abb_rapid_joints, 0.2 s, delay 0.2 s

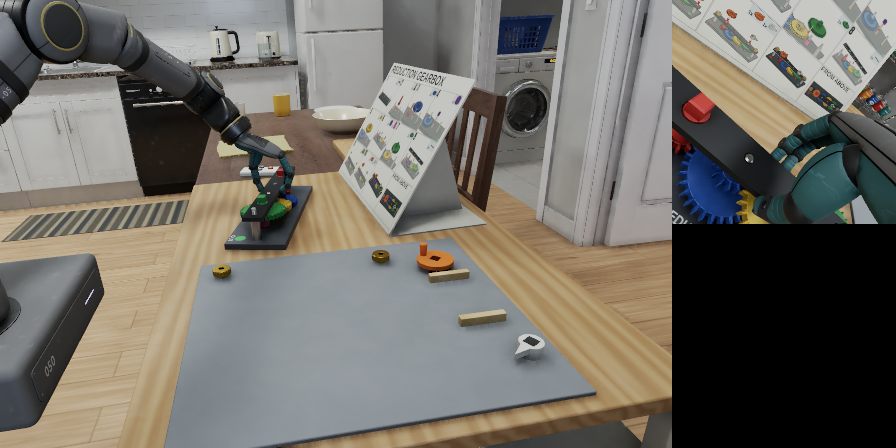R joints -50 44 5 76 -48 55 99, 461 384 66, 2 4 -100, 95 -31 1, 33, tips 12 16 104, 20 62 106, 6 62 105. Torso joints 470. Base. Camera 437 -544 363, 15 91 -39, 98 -18 -4
MoveAbsJ [-50.3,44.0,4.9,75.6,-48.3,55.5,99.0], vmax, fine, tool0;
g_MoveTo 32.9;
Set_thumb [11.8,16.2,104.4];
Set_index [20.4,61.6,106.1];
Set_middle [6.1,61.9,105.1];
Set_torso [470.0];
Set_base [0.0,0.0,0.0];

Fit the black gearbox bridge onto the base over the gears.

MoveAbsJ [-50.3,44.0,4.9,75.6,-48.3,55.5,98.8], vmax, fine, tool0;
g_MoveTo 47.1;
Set_thumb [12.2,9.3,104.4];
Set_index [20.4,69.3,105.5];
Set_middle [5.7,69.4,105.1];
